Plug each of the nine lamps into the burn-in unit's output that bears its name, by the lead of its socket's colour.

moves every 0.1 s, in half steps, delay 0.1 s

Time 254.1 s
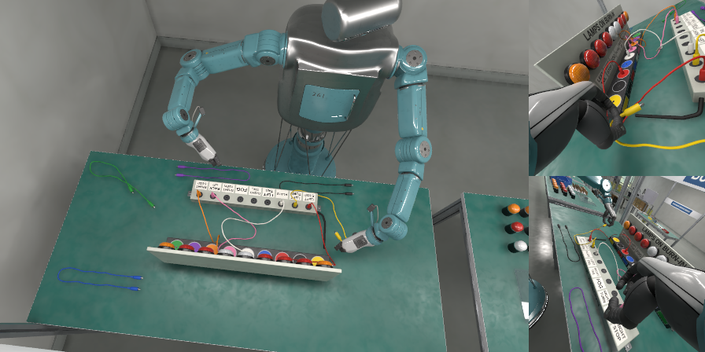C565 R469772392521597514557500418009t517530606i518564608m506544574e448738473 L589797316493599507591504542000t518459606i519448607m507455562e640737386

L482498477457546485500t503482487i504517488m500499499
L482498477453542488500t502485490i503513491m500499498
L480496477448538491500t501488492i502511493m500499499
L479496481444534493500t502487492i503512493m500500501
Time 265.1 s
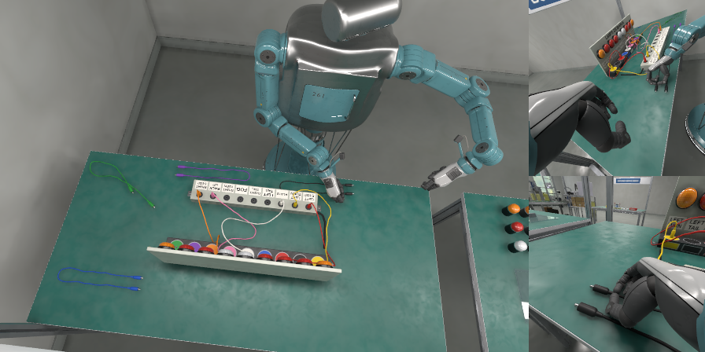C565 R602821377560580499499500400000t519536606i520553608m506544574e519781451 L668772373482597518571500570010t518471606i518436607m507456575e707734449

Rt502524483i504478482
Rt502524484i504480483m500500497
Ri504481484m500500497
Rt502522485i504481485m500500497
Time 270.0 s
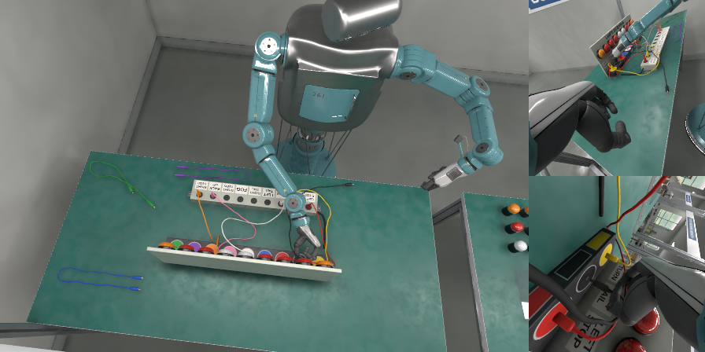C565 R552797301465540415593507465000t519540607i520550607m506545562e510753408 L668772373482597518571500570010t518471606i518436607m507456575e707734449

R500512500
R500510500
R500512502
R498516502t501515490i503486490
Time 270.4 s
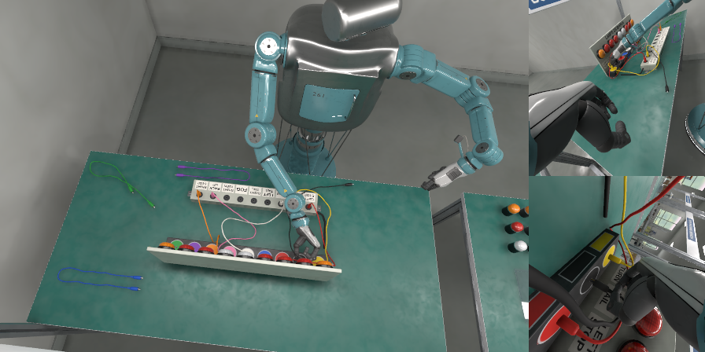C565 R552798300465539415593506465000t519539607i520550607m506545562e512754408 L668772373482597518571500570010t518471606i518436607m507456575e707734449

R498518502t501518488i503484488
R496522503t502520485i504483486
R496524503t503522483i505481484
R496526503t503524481i505479482
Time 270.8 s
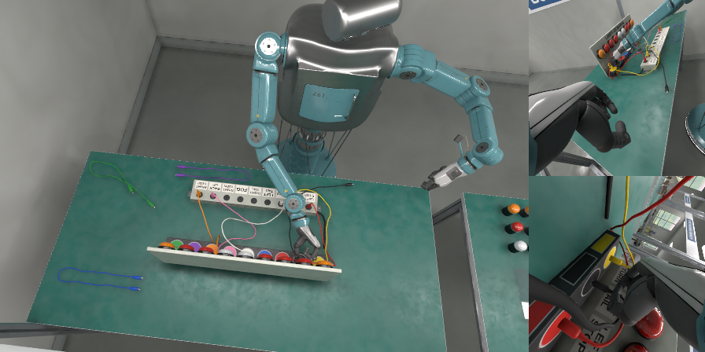C565 R553799301466539414594506465000t519540607i519550607m506545562e513755409 L668772373482597518571500570010t518471606i518436607m507456575e707734449

R494530503t503525480i505478481
R492534503
R491534506
Rt504524481i506478480
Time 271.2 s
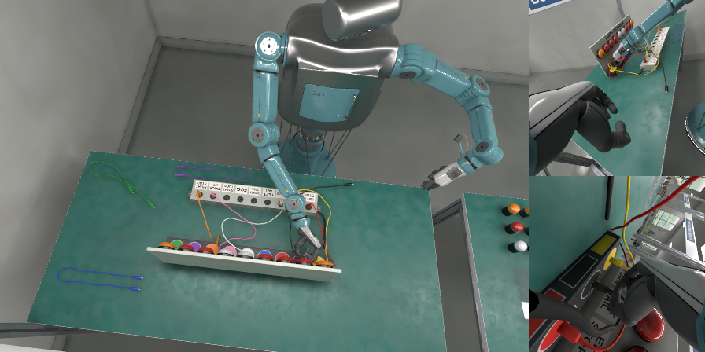C565 R553800300466538414594506465000t518540606i519550608m506545562e515755408 L668772374482597518571500570010t518471606i518436607m507456575e707734449

hold
hold
hold
R487518504
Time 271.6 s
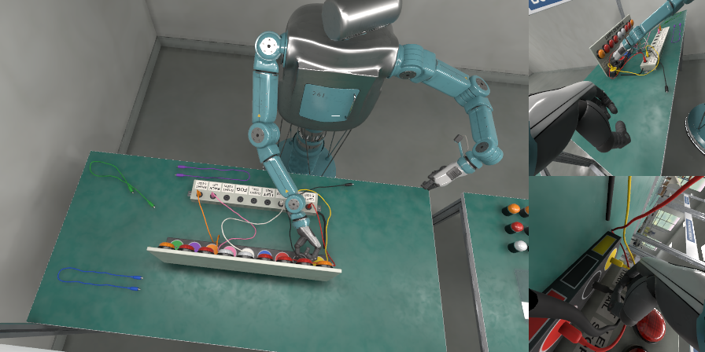C565 R553800300466539414594506465000t518540606i519550608m506545562e515755409 L668772373482597518571500570010t518471606i518436607m507456575e707734449

R483510507
R481510507
R485512505
R490516504
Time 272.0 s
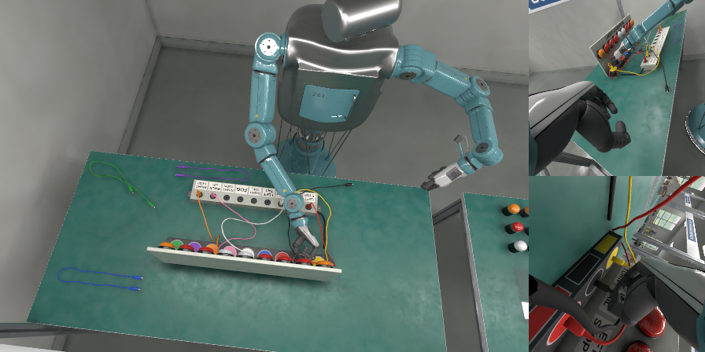C565 R551800301466539415593506465000t518540607i519550608m506545562e511755409 L668772373482597518571500570010t518471606i518436607m507456575e707734449

R492522503
R492526503
R492530503
hold
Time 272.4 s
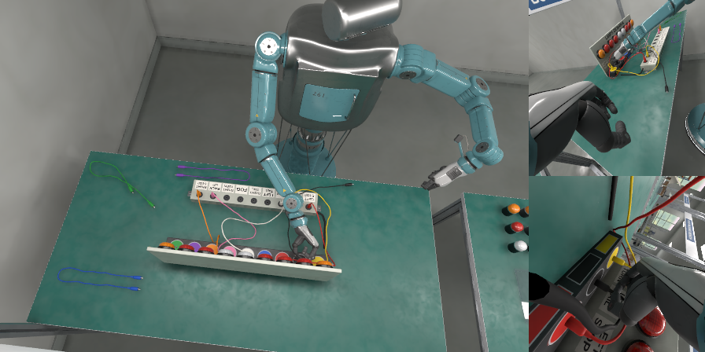C565 R551800301466538414594505465000t518540607i519550608m506545562e513756409 L668772373482597518571500570010t518471606i518436607m507456575e707734449

R490530504
R489530504
hold
hold
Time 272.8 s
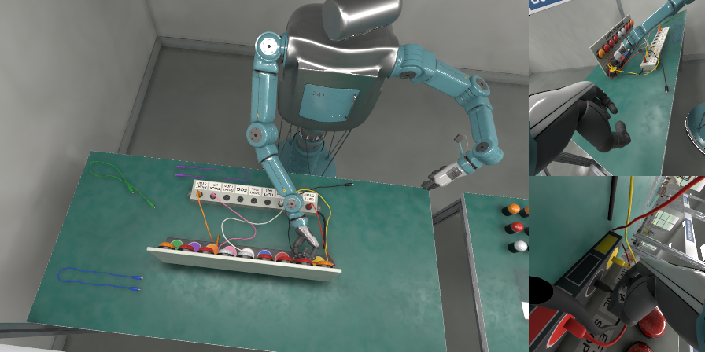C565 R552800301466538414594505465000t518540607i519550608m506545562e513756409 L668772373482597518571500570010t518471606i518436607m507456575e707734449

R494516503502502502500t503522484i505480483m500499501
R498504500500500500500t501510493i502492492m500499505
R500502500t500495498i499508498m500499509
R500500502t499489501i498514500m500499507
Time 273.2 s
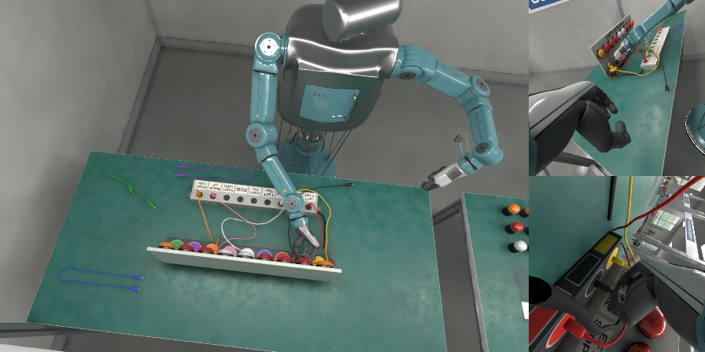C565 R551800301466539414594505465000t518539606i519553607m507544567e512756409 L668772373482597518571500570010t518471606i518436607m507456575e707734449

R505494515502500500500t500488502i498514501
R511486531510500496500t500489502i499509502m500500502e459492499
R514482536526502487500t500494500i500502500m500500502e446464479
R514482536543502480500t500500499i500499500m500500503
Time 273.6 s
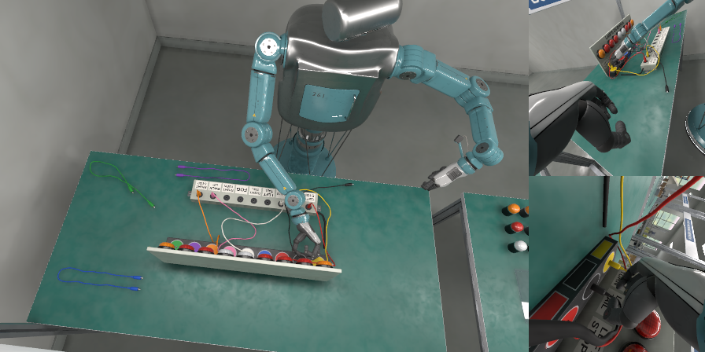C565 R554798306467547418594504465013t518527607i518566608m507544572e505753408 L668772373482597518571500570010t518471606i518436607m507456575e707734449

R515478538557502476500t500503499
R515468540559502476500
R514454536553502477500
R511446531543500478500
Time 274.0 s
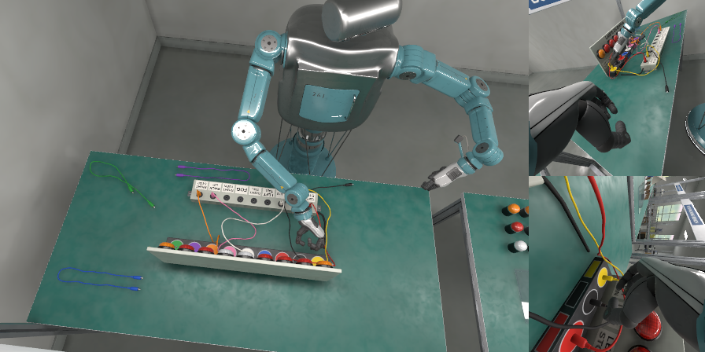C565 R557793315476578443594502465010t518529606i518565608m507543574e498739401 L668772373482597518571500570010t518471606i518436607m507456575e707734449

R508444521528500485500
R504452511513500492500
R503472504
hold
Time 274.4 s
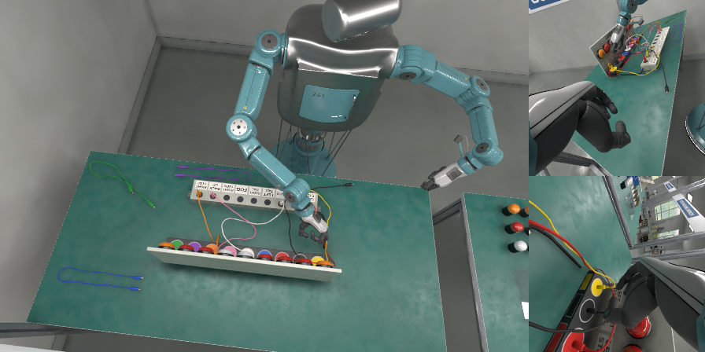C565 R558784318483586453594500465009t518529606i518565608m507543574e495733399 L668772373482597518571500570010t518471606i518436607m507456575e707734449

hold
hold
hold
R509500519504502499500
R521502539508506497500
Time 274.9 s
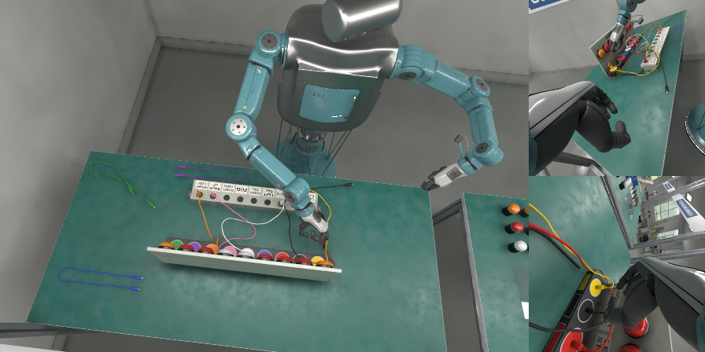C565 R559784320482587454594500465009t518529606i518565608m507543574e495733399 L668772373482597518571500570010t518471606i518436607m507456575e707734449

R533504563517516493500
R542504580524526488500
R546506592531532482500
R546506594533536480500
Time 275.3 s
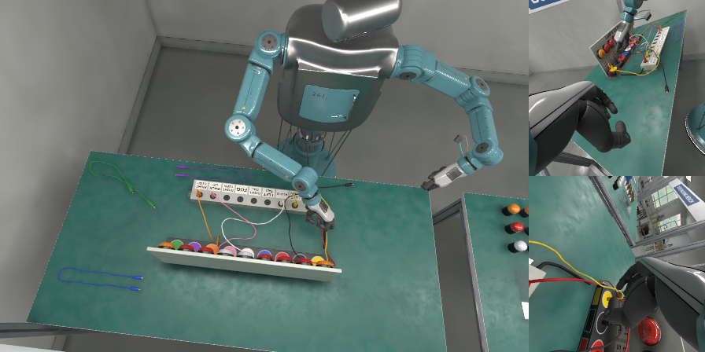C565 R567785336484594471586499450009t518529606i518565608m507543574e494737401 L668772373482597518571500570010t518471606i518436607m507456575e707734449

R546506592535538478500e506526511
R546506590534538474500
R543506588531538470500
R543506588529538469500
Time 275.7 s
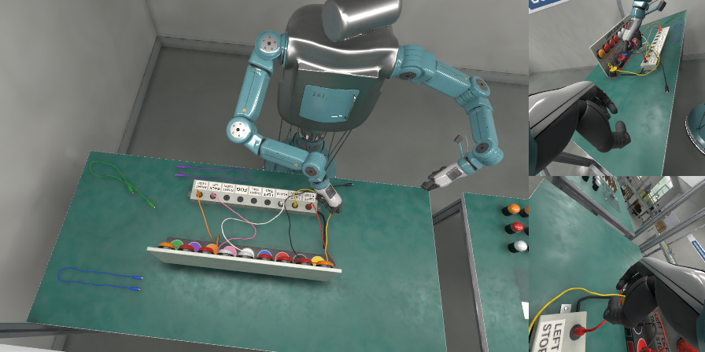C565 R577786356497600497570499428009t518529606i518565608m507543574e495744405 L668772373482597518571500570010t518471606i518436607m507456575e707734449

R543504586527540467500
R543504586527540465500
R543508588524538463500
R541516586520538462500
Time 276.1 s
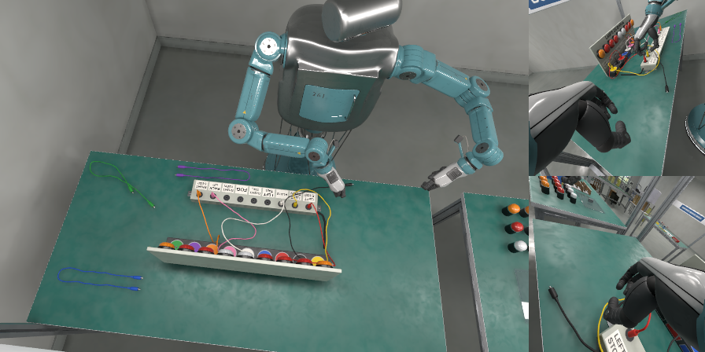C565 R587787375524596512547500411009t518529606i518565608m507543574e496757414 L668772373482597518571500570010t518471606i518436607m507456575e707734449

R534544567516538463500e501568579
R524574545514536463500e497566590
R514588522511532468500e497556588
R508584509505526473500
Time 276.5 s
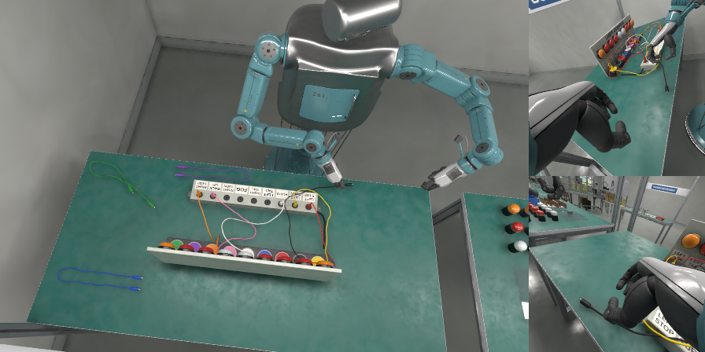C565 R594802385553584511520500402009t518529606i518565608m507543574e496770431 L668772373482597518571500570010t518471606i518436607m507456575e707734449

R507564503503516481500
R507544503500508490500
R504524501499504496500
R502512500500504498500
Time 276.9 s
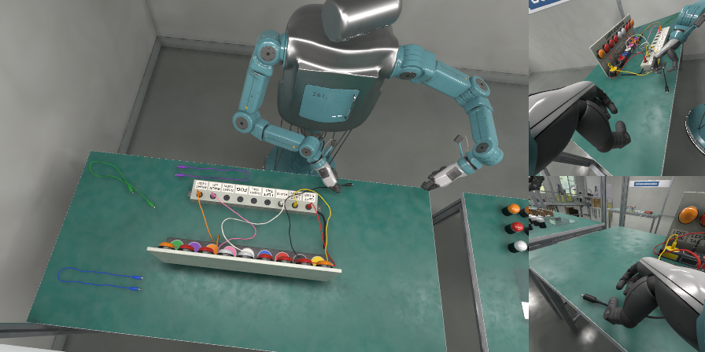C565 R595810386559580508514500401009t518529606i518565608m507543574e498774439 L668772373482597518571500570010t518471606i518436607m507456575e707734449

hold
R502502500
hold
R500500500
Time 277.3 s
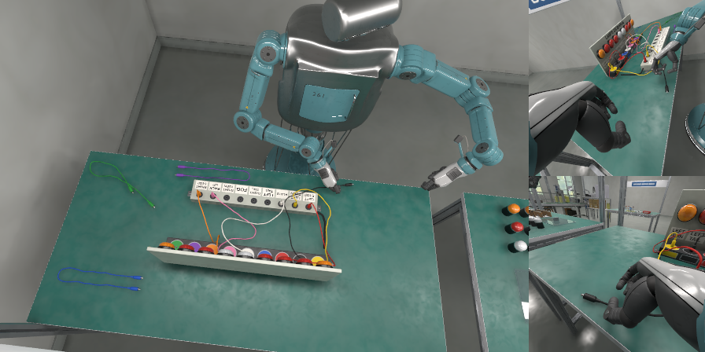C565 R595810385560580508513500401009t518529606i518565608m507543574e498775440 L668772373482597518571500570010t518471606i518436607m507456575e707734449

hold
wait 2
R511518502
R521534505
R527538505
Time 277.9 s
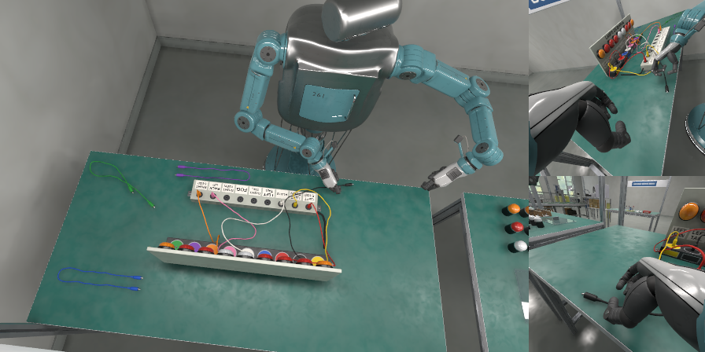C565 R597814386559580508513500401009t518529606i518565608m507543574e501776441 L668772373482597518571500570010t518471606i518436607m507456575e707734449

R527532504
R521528503
R514522502
R508518501
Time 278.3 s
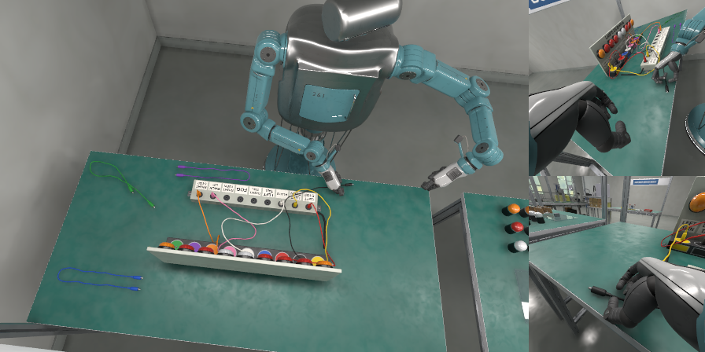C565 R602820386559580508513500401009t518529606i518565608m507543574e506777442 L668772373482597518571500570010t518471606i518436607m507456575e707734449

R504516501
hold
R500510502t499499500
Rt499502499i500497499m500500499
Rt500505499i501494498m500500497
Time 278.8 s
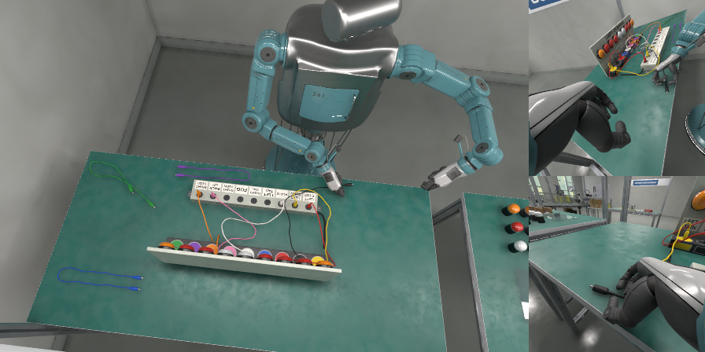C565 R602821386560580507513499401009t518529605i518564607m507543574e506777443 L668772373482597518571500570010t518471606i518436607m507456575e707734449

Rt500507498i501493497
Rt501512496i502489495m500500497
Rt501519491i503484491m500500497
Rt502519490i504483491m500500497
